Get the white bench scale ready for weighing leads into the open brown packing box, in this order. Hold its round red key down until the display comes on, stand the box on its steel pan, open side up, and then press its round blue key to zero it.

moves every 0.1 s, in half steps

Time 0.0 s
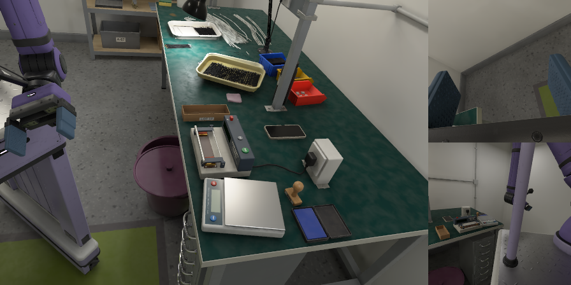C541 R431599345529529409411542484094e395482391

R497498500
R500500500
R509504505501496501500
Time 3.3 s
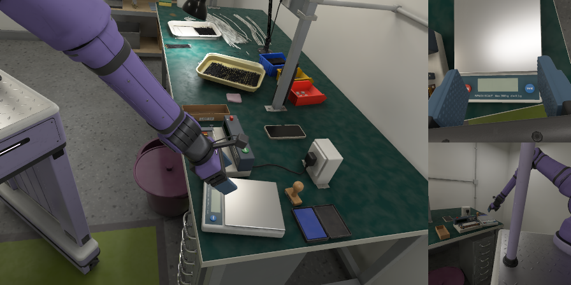C541 R526638371565576508511500401063e436518336

R494520530499500499460
R493530545500500500460
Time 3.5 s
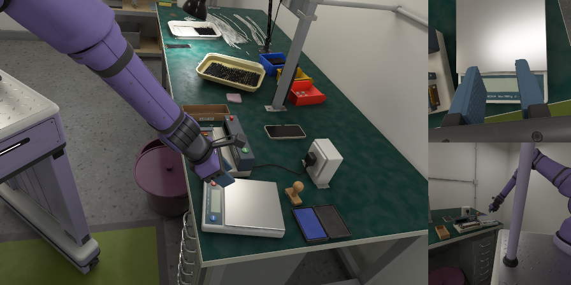C541 R526641374565575507512500401023e437520337

R492540555500500500477
R490544560
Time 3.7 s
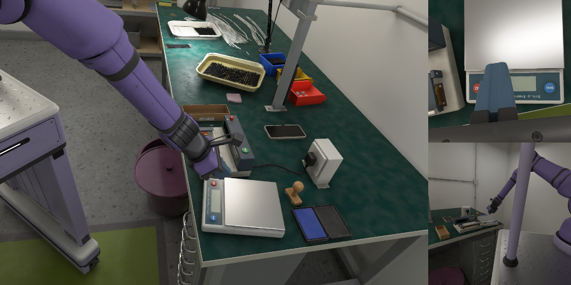C541 R525645380565575507512500401000e439524340

R492546558
R493548551
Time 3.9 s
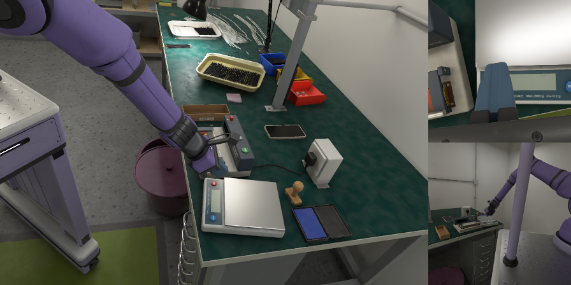C541 R524651386565575507512500401000e442528344

R494552536
R495556520
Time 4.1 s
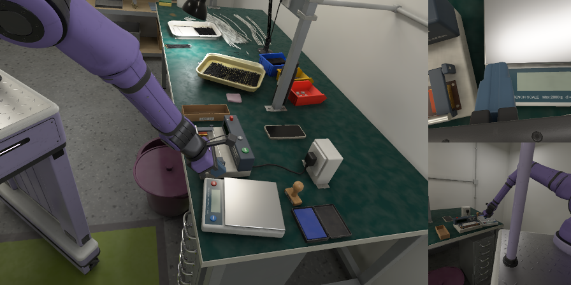C541 R524657390565575507512499401000e444533346

R497546509
R497534503500502500500
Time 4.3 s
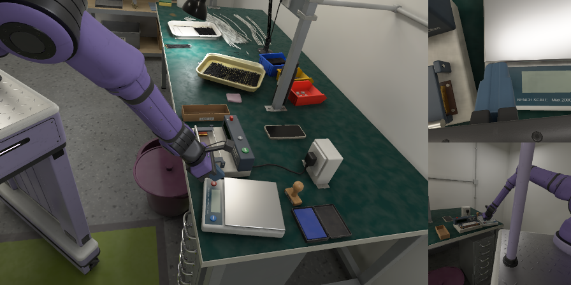C541 R523663392565575507512499401000e446539346

R497522500
R500514500
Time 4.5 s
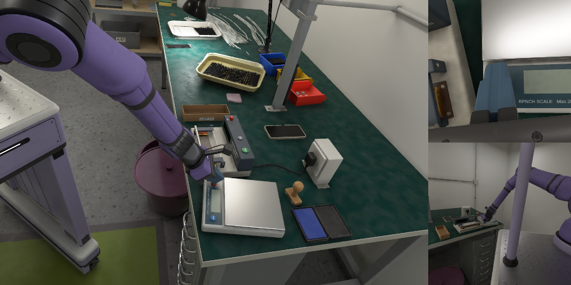C541 R523666392565576507511499401000e447541346

R499508499
hold
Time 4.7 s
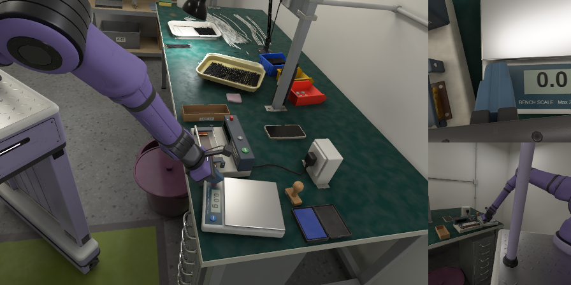C541 R523666392565575507511500401000e447542346

hold
R500494500
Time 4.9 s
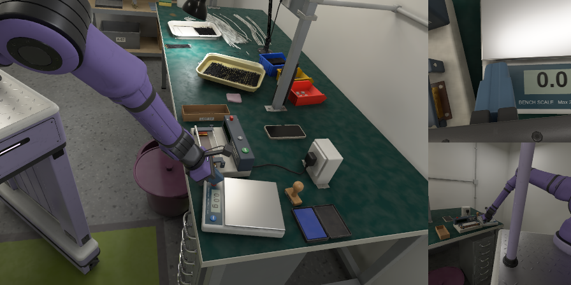C541 R523666392565575507511500401000e447542346

R499478501500498500540
R497452506500498500540
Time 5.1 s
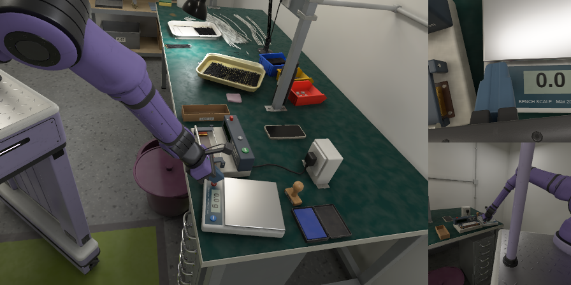C541 R523663392565576507512500401008e447540346

R493430516500500500540
R490422540500500500540
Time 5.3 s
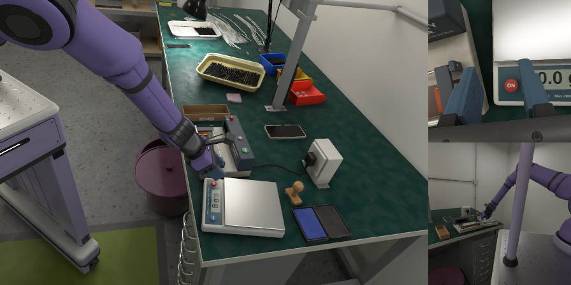C541 R523655394565575507511500401050e445534348

R485426563500498500540
R480436580500496500535
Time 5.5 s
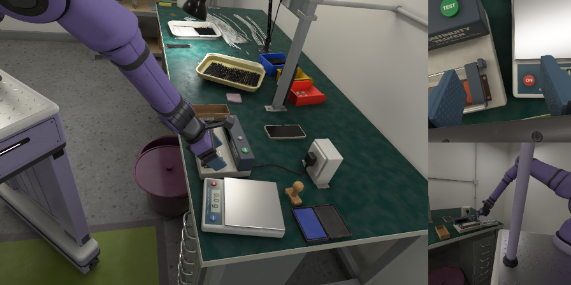C541 R521647402565575508512500401089e442527354

R478448587500496500500
R479462595500496500500
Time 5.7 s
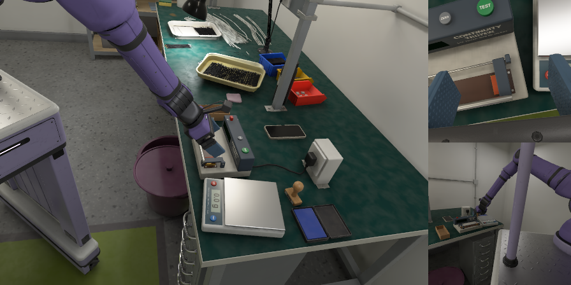C541 R519642412565576509514500401094e439522361

R477476597
R476484601500496500500
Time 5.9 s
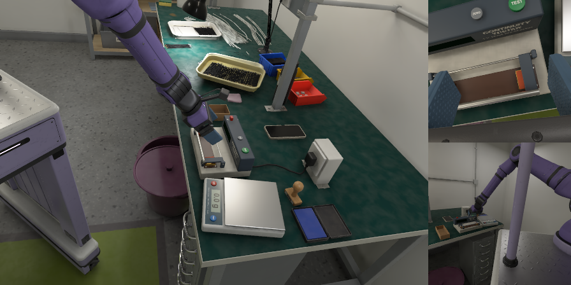C541 R517640423565576510515500401094e438521369

R475492603500496500500
R477496602500496500500
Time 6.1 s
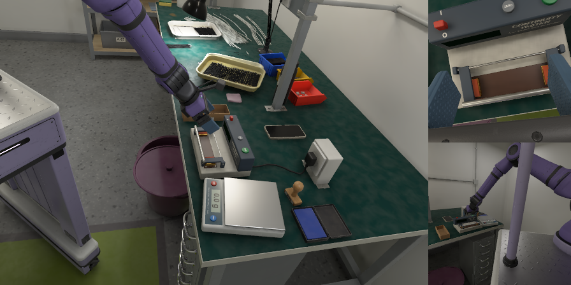C541 R514640434565576511517500401094e436521377

R476498604500496500500
R476498601500496500500
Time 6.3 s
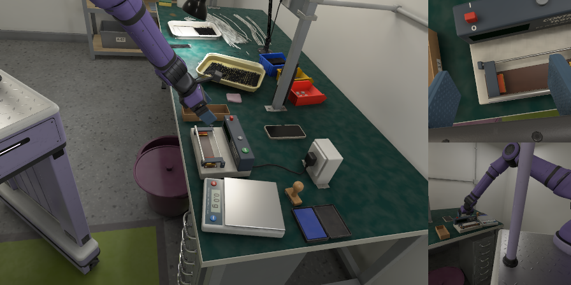C541 R512640446564576512518500402094e435523384

R475498603500496500500
R477504600500496500500
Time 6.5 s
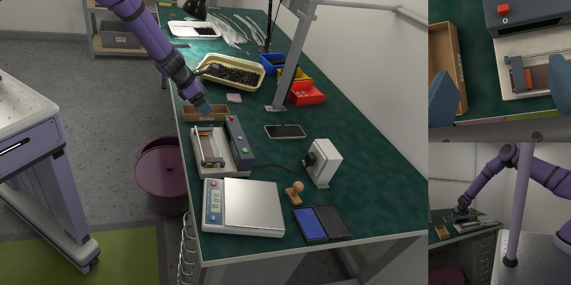C541 R509640457564576512520500402094e434525391

R477510600e496536554
R477518597501496499500
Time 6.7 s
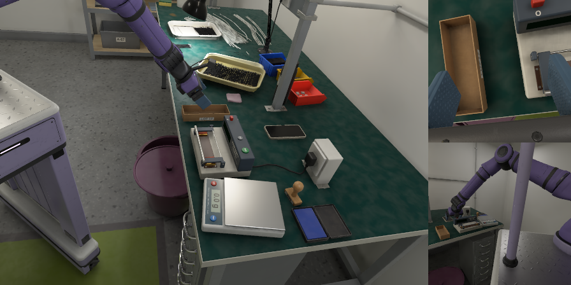C541 R507642468564576513521500402094e433529398

R477524594
R478526584
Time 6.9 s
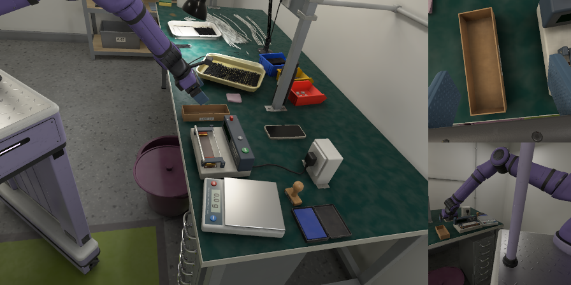C541 R505646478564576514522500402094e433534404

R481526570500498500500
R487520548
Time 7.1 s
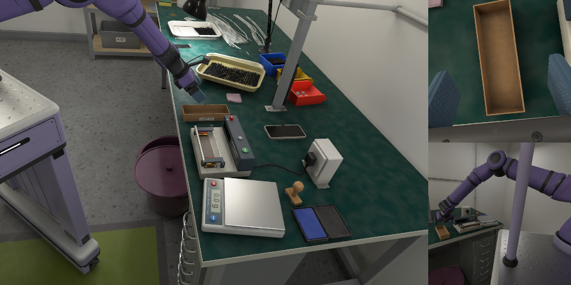C541 R503649485564576514522500403094e432539409

R492510529501498499500
R495502514501498499500
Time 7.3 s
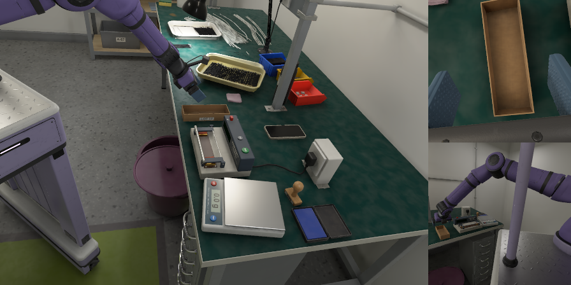C541 R502650488564576515523500403094e431542412

R497498503
hold
hold
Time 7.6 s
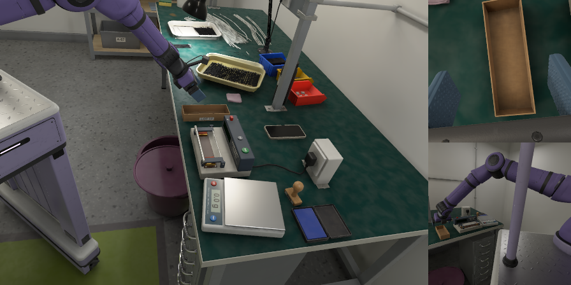C541 R502650488564575515523500403094e431542412

hold
R497496500
R496496499
R494494500
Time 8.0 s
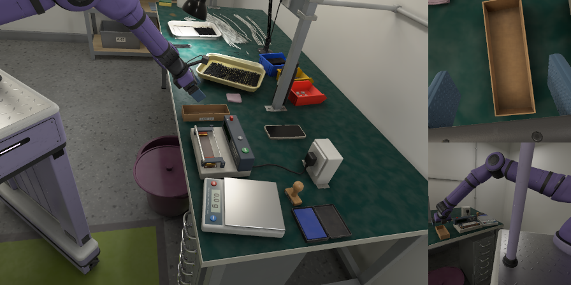C541 R502650488564575515523500403094e431542412

hold
hold
hold
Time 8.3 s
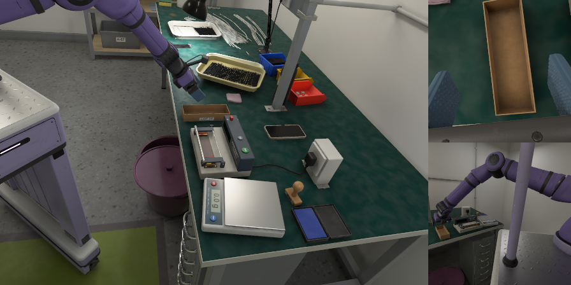C541 R502650488564575515523500403094e431542412

R504504498
R513514498
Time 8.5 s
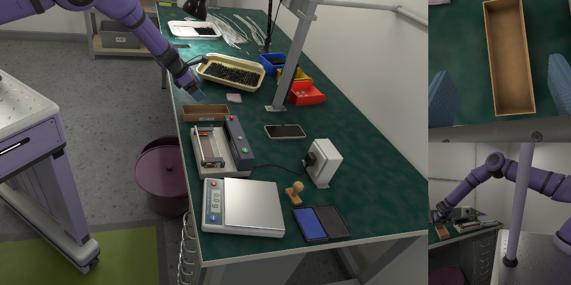C541 R503650488564575515523500403094e431542412

R524532498500502500500
R534546499500504500500
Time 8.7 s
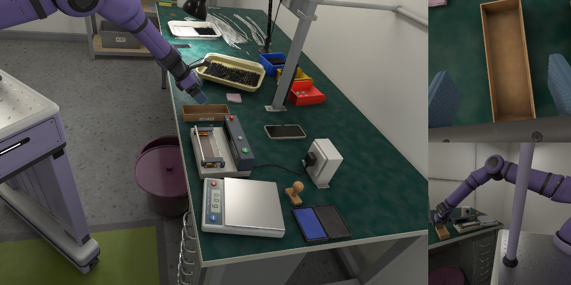C541 R505654488564576515523500403094e432547412

R538554500500504500500
R537554499500504500478
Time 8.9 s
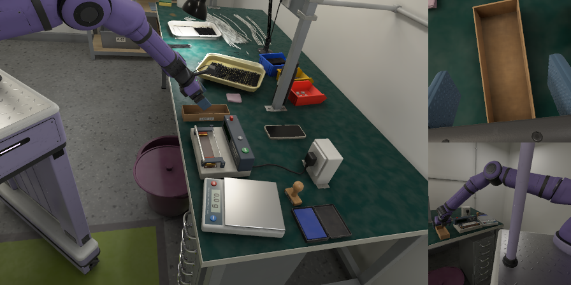C541 R510660488564576514521500402094e434554413

R527550501e510566504
R516542501e506554503
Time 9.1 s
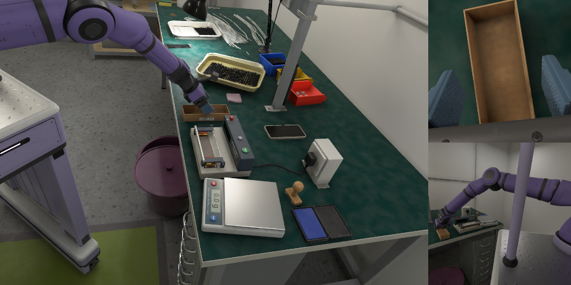C541 R513666488564576513520500402072e435562414

R506532500500500497500e502538504
R500520500e499522504
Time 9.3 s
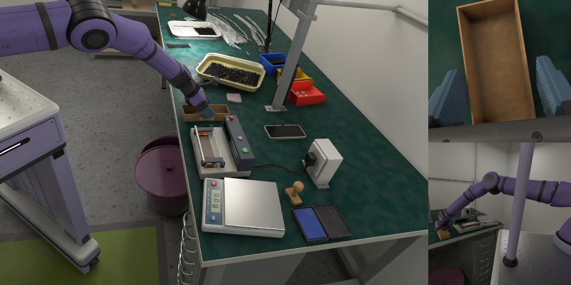C541 R514670488564576513520499402072e435566414

R497508500
hold
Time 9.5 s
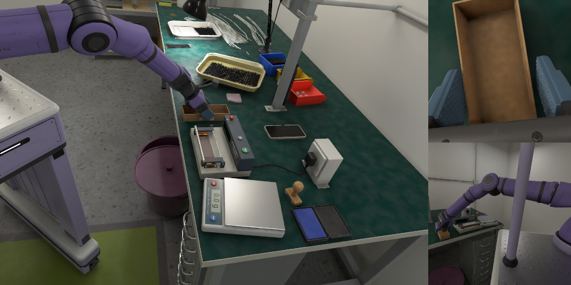C541 R514672488564575513520499402072e435568415

R497496500
hold
R497498500500500500497
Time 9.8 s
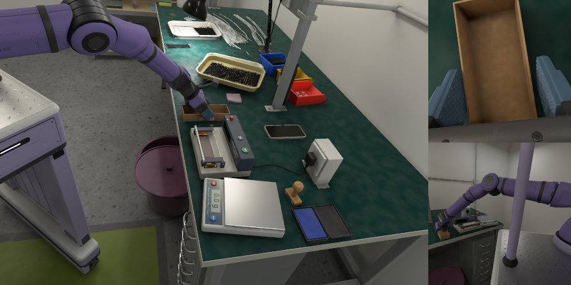C541 R514672488564575513520499402072e435568415

hold
R499496499500500500497
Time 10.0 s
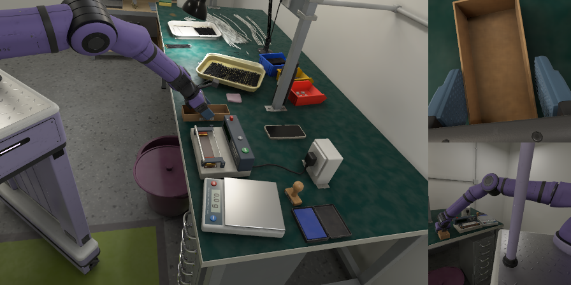C541 R514672488564575513520499402069e435568415

hold
R499496499500500500497
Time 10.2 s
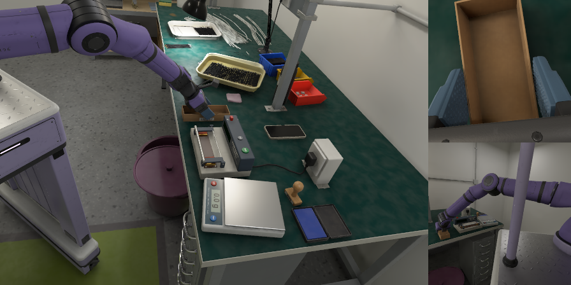C541 R514672488564576513520499402066e435568415

R497496500
R497496500500500500497
hold
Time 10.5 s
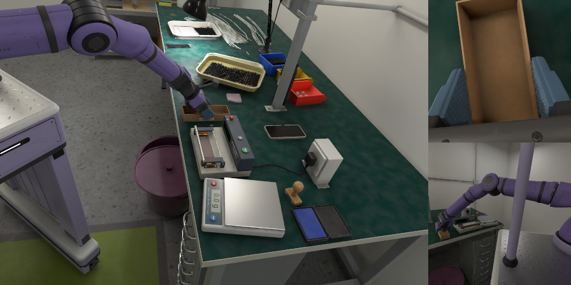C541 R514672488564576513520499402063e435568415

hold
hold
R497488500
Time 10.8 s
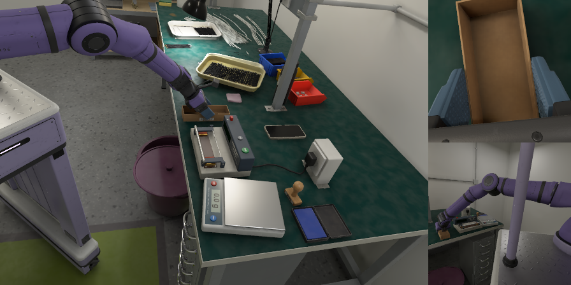C541 R514672488564576513520499402063e435568415

R497476500
R497456500
